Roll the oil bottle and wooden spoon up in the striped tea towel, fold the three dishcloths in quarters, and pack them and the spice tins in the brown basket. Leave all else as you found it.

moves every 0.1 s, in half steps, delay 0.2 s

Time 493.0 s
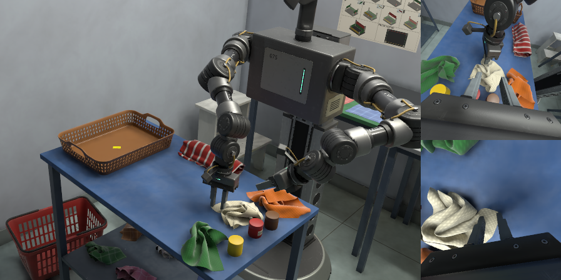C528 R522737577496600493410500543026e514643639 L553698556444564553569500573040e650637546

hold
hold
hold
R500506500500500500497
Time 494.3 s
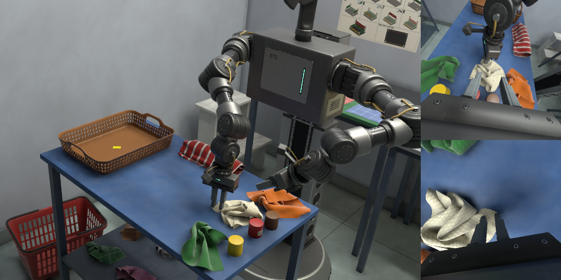C528 R521738577496600493410499543015e514644639 L553698556444564553569500573040e650637546

hold
R500506500500500500497
hold
R500504500500500500497
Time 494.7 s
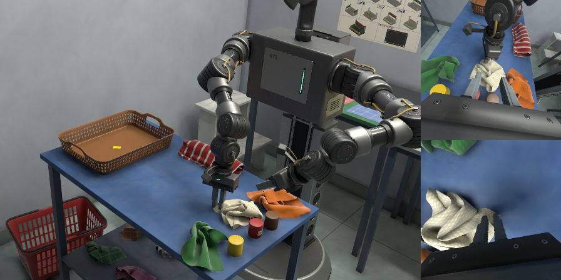C528 R521738577496600492410500543010e514643639 L553698556444564553569500573040e650637546

hold
R500506500500500500497
hold
hold
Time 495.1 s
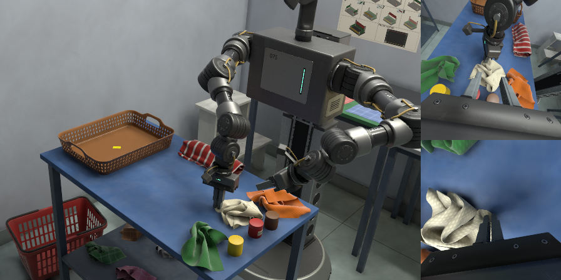C528 R521738577496600492410500543000e514643639 L553698556444564553569500573040e650637546

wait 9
R500504500
hold
hold
R500490500
R500482500
R500486500
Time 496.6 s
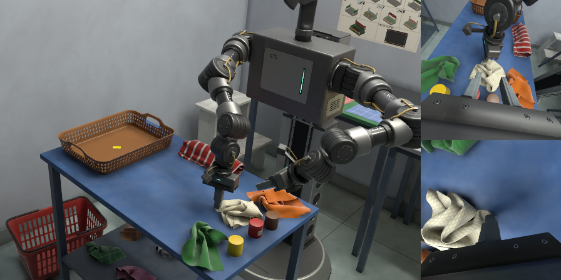C528 R521738577496600492410500543000e514644639 L553698556444564553569500573040e650637546

hold
hold
hold
R499484502500500500540
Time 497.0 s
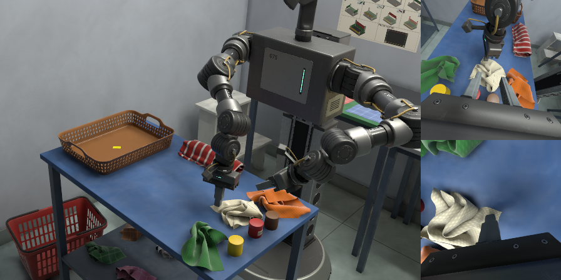C528 R522735577496600492410500543000e514642639 L553698556444564553569500573040e650637546

R497470501
R497476501
hold
hold
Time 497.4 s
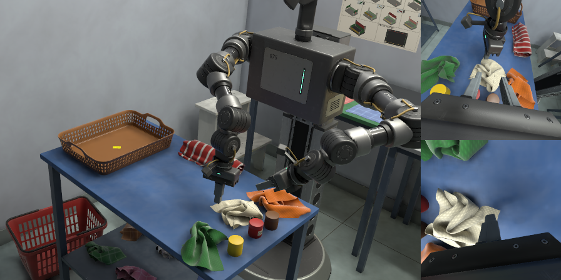C528 R521731577496600492410500543000e513639639 L553698556444564553569500573040e650637546

hold
hold
hold
hold
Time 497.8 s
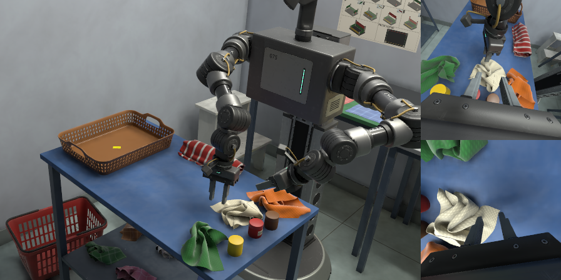C528 R521731577496600492410500543040e513639639 L553698556444564553569500573040e650637546

R506506501498496499497
R512512499496492500500
R513512500495490502500
R513512500496490503500
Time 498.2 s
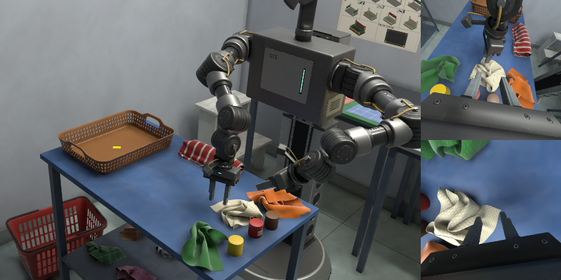C528 R522732577496600491409500541040e512639639 L553698556444564553569500573040e650637546

R509518500
R503522499
R500516500
hold
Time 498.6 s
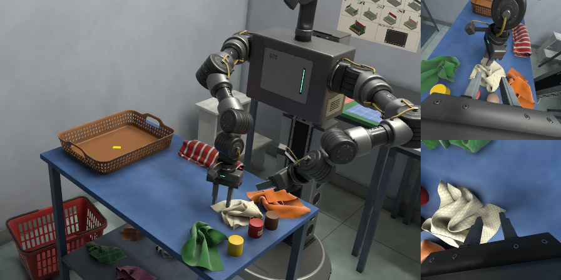C528 R524735577496599489407500536037e512640639 L553698556444564553569500573040e650637546

hold
hold
R500500500
R500504500
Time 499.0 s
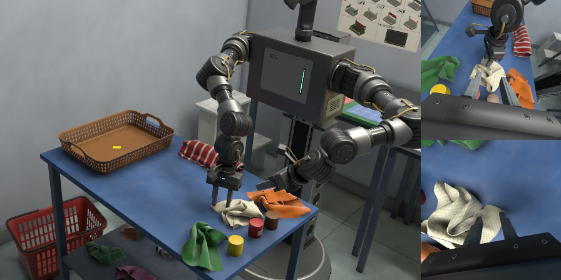C528 R524737577496599489407500536037e512642639 L553698556444564553569500573040e650637546

R500508500
R500508500
R499506502
R499508502
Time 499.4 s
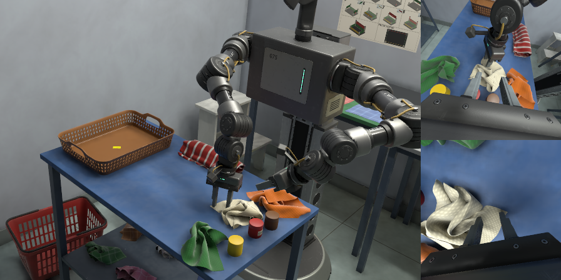C528 R524738577496599489407500536037e513642639 L553698556444564553569500573040e650637546

hold
hold
R500508500500500500497
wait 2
R499506502501500498497
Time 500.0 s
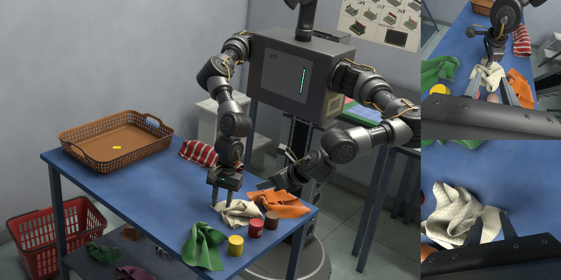C528 R524738577496599489407500536034e513642639 L553698556444564553569500573040e650637546

hold
R500508500500500500497
hold
R500508500500500500497
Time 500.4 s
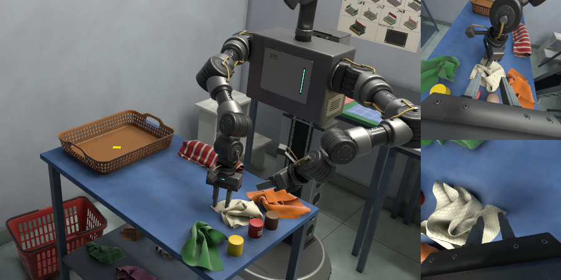C528 R524738577496599489407500536029e512642639 L553698556444564553569500573040e650637546

hold
R500508500500500500497
hold
R500506500500500500497
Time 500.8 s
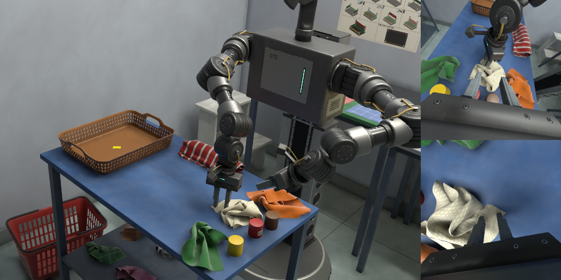C528 R524738577496599489407500536024e513643639 L553698556444564553569500573040e650637546

hold
R500508500500500500497
hold
R499508502500500500497
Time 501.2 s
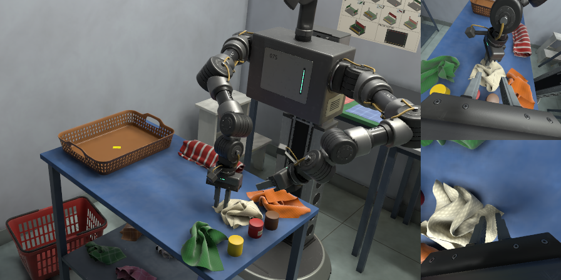C528 R524738577496599489407500536019e513642639 L553698556444564553569500573040e650637546

hold
R500508500501500498497
hold
R502506501500500500497
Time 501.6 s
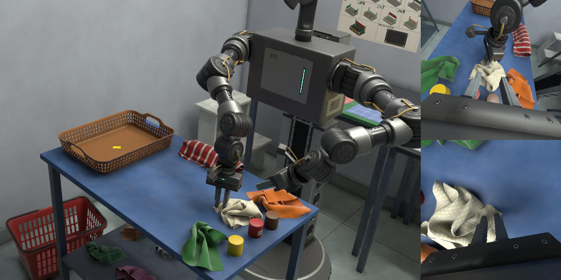C528 R524738577496599489407500536013e512642639 L553698556444564553569500573040e650637546

hold
R500508500500500500497
hold
R500508500500500500497
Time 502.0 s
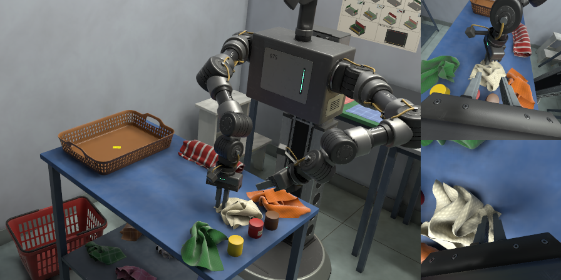C528 R524738577496599489407500536006e512642639 L553698556444564553569500573040e650637546

hold
hold
hold
hold
R500506500500500500507
hold
R500508500
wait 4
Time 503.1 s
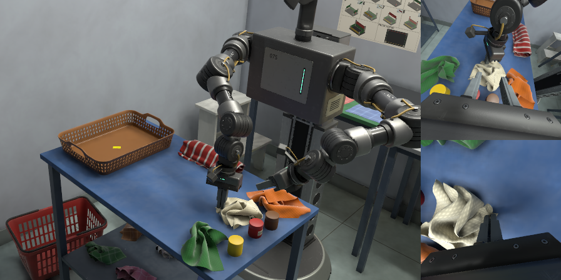C528 R524738577496599489407500536002e513643639 L553698556444564553569500573040e650637546

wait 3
R500498500500500500490
R499494502
R497490501
R499486502
R499482502
R496480503498500499500
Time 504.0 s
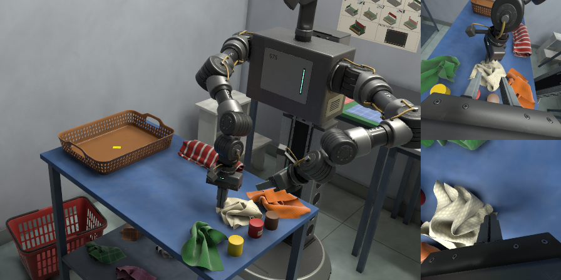C528 R524737577496599489407500536002e512642639 L553698555444564553569500573040e650637546

R492460511496500495500
R487438520490500493500
R482426525489502492500
R484426525487502491500
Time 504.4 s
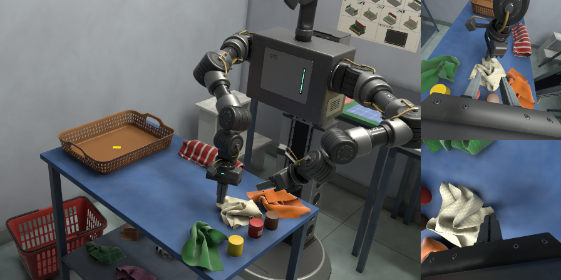C528 R523731578497599487407502536002e508637641 L553698555444564553569500573040e650637546

R485426524487502491500
R486424522489502492500
R484426521489502492500
R485426524489500492500
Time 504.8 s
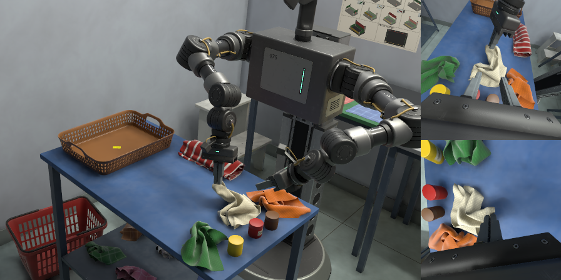C528 R520715583502597477408511537002e492626651 L553698556444564553569500573040e650637546

R489422526489498492500
R490416527490494493500e463450553
R493416526491494491500e467452553
R493412526491494491500e468456555
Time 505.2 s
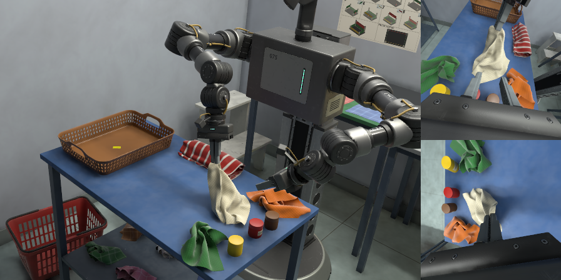C528 R517698588508595468409519536002e481617661 L553698556444564553569500573040e650637546

R492414528491492491500e471458557
R492416528491492491500
R493414526491494491500
R494420524493494492500
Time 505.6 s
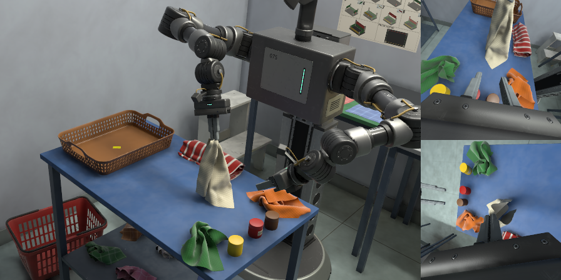C528 R515680594515592463408527529002e475607673 L553698556444564553569500573040e650637546

R496448516496496495500
hold
hold
R499502497
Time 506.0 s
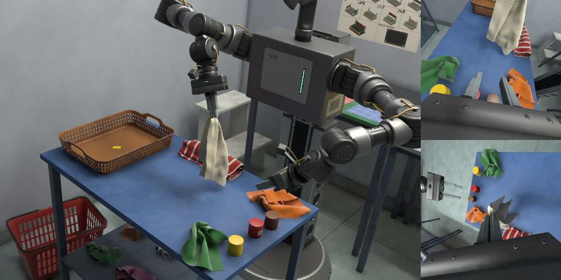C528 R514664599521588458409533524002e471601683 L553698556444564553569500573040e650637546

hold
hold
hold
hold
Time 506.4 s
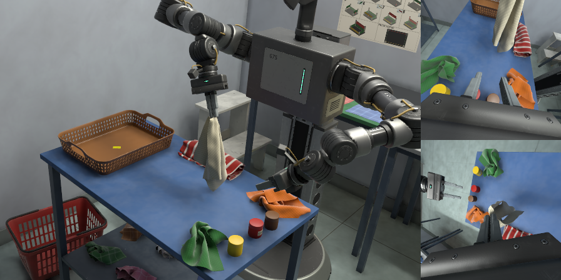C528 R514664599522588459409533524002e471601683 L553698555444564553569500573040e650637546

hold
hold
hold
hold
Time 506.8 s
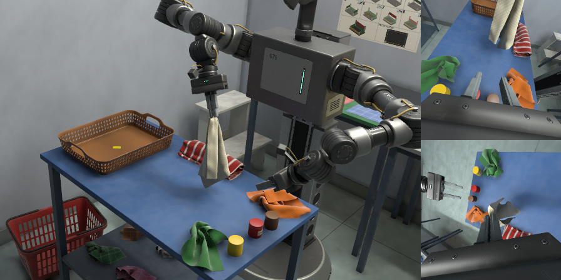C528 R514664599521588459409533524002e471601683 L553698556444564553569500573040e650637546

hold
hold
hold
hold
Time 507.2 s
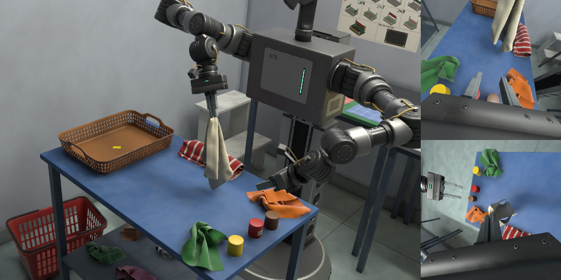C528 R514664599521588459409533524002e471601683 L553698556444564553569500573040e650637546

hold
hold
hold
hold
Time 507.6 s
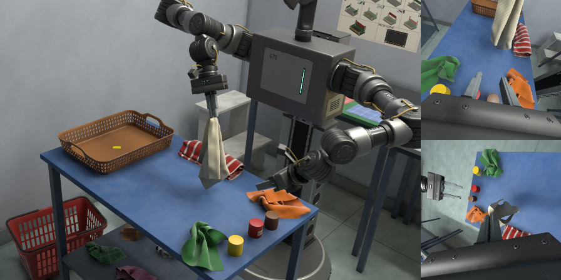C528 R514664599521588459409533524002e471601683 L553698556444564553569500573040e650637546

hold
hold
hold
hold
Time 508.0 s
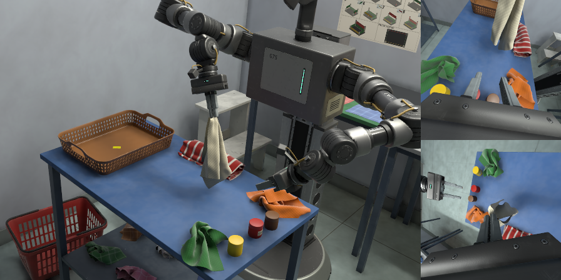C528 R514664599521588459409533524002e471601683 L553698556444564553569500573040e650637546

hold
hold
hold
hold
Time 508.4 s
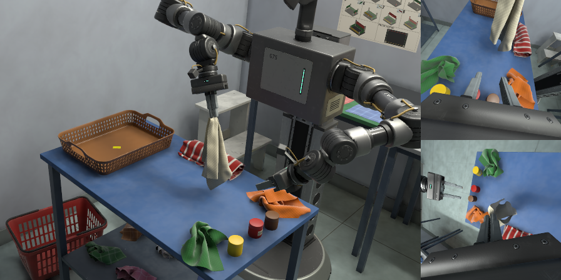C528 R514664599521588459409533524002e471601683 L553698556444564553569500573040e650637546

hold
hold
hold
hold
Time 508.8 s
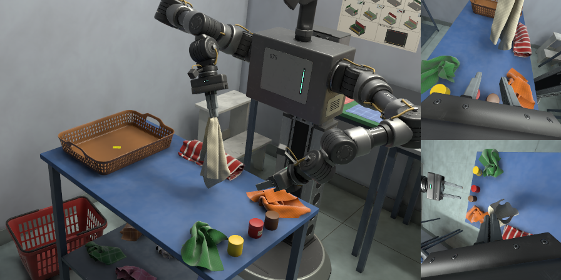C528 R514664599521588459409533524002e471601683 L553698556444564553569500573040e650637546

hold
hold
hold
hold
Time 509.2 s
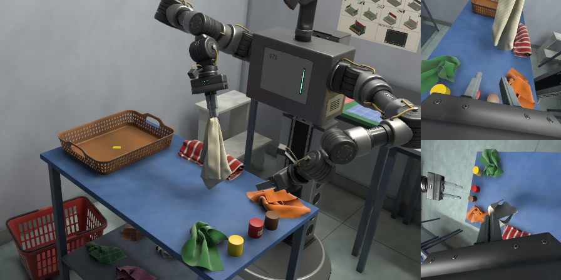C528 R514664599521588459409533524002e471601683 L553698556444564553569500573040e650637546

hold
hold
hold
hold
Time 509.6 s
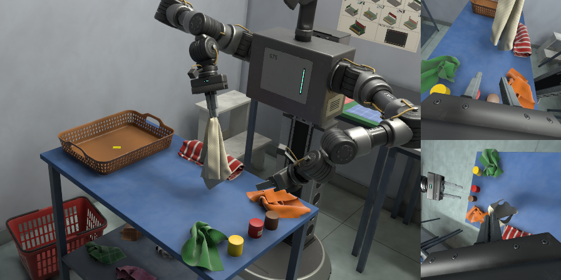C528 R514664599521588459409533524002e471601683 L553698556444564553569500573040e650637546

hold
hold
hold
hold
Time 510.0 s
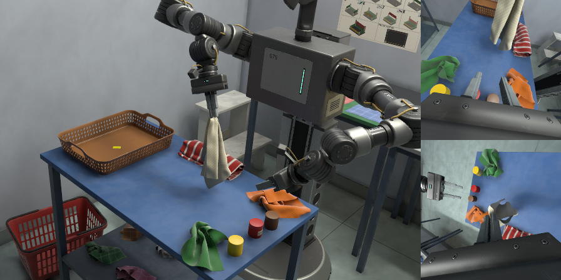C528 R514664599521588459409533524002e471601683 L553698556444564553569500573040e650637546

hold
hold
hold
hold
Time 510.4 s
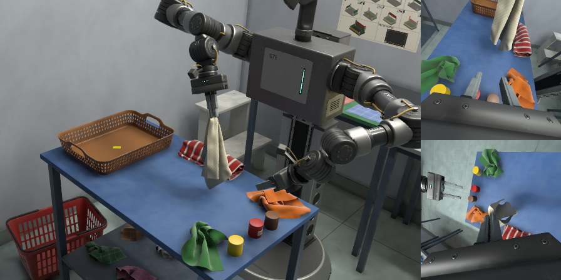C528 R514664599521588459409533524002e471601683 L553698556444564553569500573040e650637546

hold
hold
hold
hold
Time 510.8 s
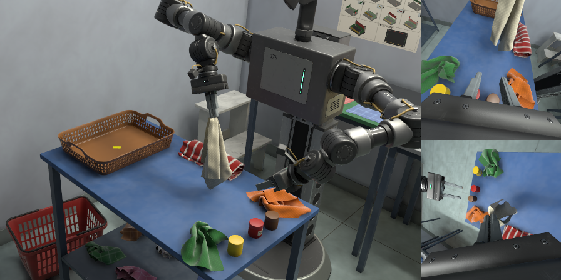C528 R514664599521588459409533524002e471601683 L553698556444564553569500573040e650637546

hold
hold
hold
hold
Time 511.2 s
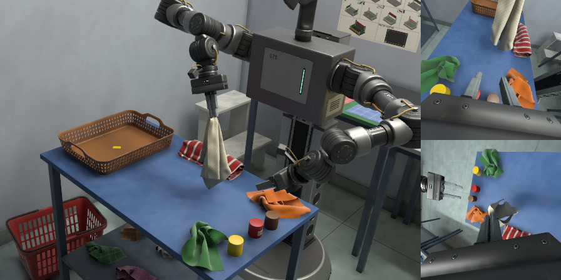C528 R514664599521588459409533524002e471601683 L553698556444564553569500573040e650637546

hold
hold
hold
hold
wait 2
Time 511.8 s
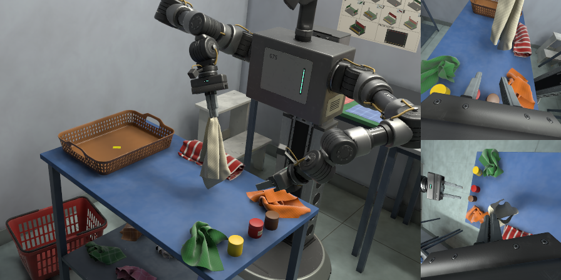C528 R514664599521588459409533524002e471601683 L553698556444564553569500573040e650637546

hold
hold
hold
hold
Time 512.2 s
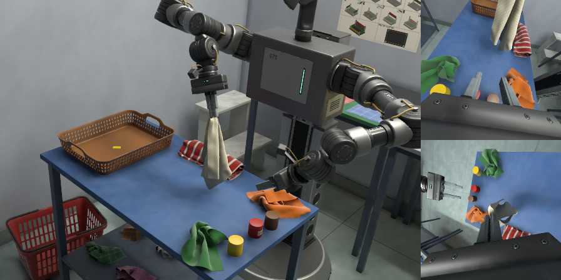C528 R514664599521588459409533524002e471601683 L553698556444564553569500573040e650637546

hold
R499498502496488503500 L494502511500502500488
R497498501494478508500 L490502519
R497500501494476511500 L485502524502504501500
R497500501494476511500 L485502524
R497498501495476509500 L487504525501504503500
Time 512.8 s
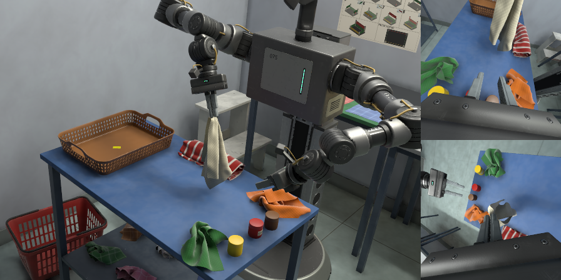C528 R514664599522588458406531516002e470601684 L552698558445564553569500572028e650637546

R497498501495476509500 L488502523501504503500
R499498502494474511500 L488502523
R496500503493474510500 L488502523502502501500
R496500503494476508500 L487504525504504502500
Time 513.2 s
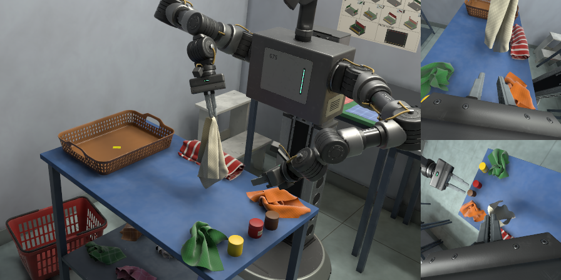C528 R513664599523588459403525498002e471600684 L549699563445563555571500570028e647639546

R496500503495476509500 L485504524
R497498501494476511500 L486502522501504503500
R499498502494476511500 L488502523501504503500
R499498502494474511500 L488502523502504501500
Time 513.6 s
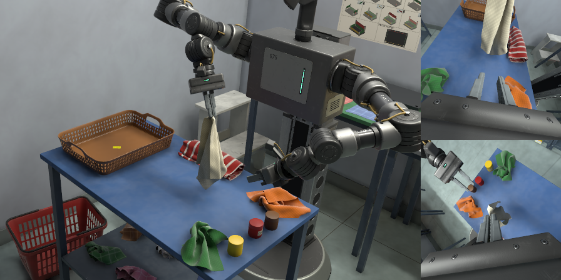C528 R512664599525588460404517478002e470600685 L546700568446561558573500569028e645641545

R497498501495474509500 L488502523
R496500500495476509500 L486502522502502501500
R497500501495476509500 L486504522501504503500
R499498502494476511500e505488503 L487504525501504503500
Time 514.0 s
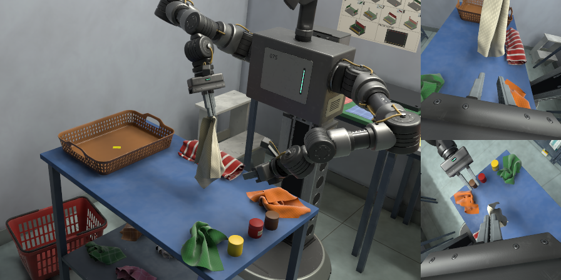C528 R512664599526588461409509460002e471599685 L543700573447560560575500567028e642642545

R496498503494476511500 L487502525502504501500
R496500503494474511500 L488502523502504501500
R497500501495474509500 L488502523e487498500
R497500501495476509500 L488504523502502501500
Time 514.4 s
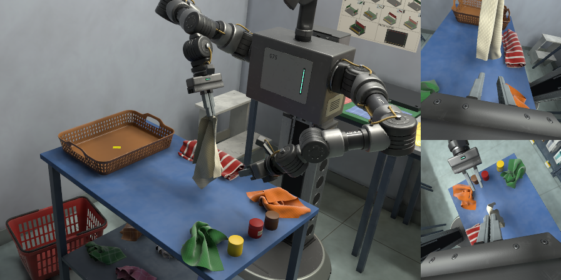C528 R511663600526589462417500444002e472597686 L540701578448559562576500564028e639643545

R499498502493476510500 L487502520502504501500
R499498502493476510500 L492502514
R496498503494474511500 L497500505
R496500503495474509500
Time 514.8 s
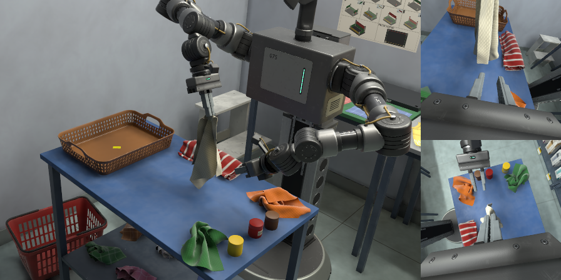C528 R511663600527589463429492430002e472596686 L537702582449558564578500563028e636644545

R497500501495476509500
R497498501494476511500
R497498501494476511500
R497500501495476509500
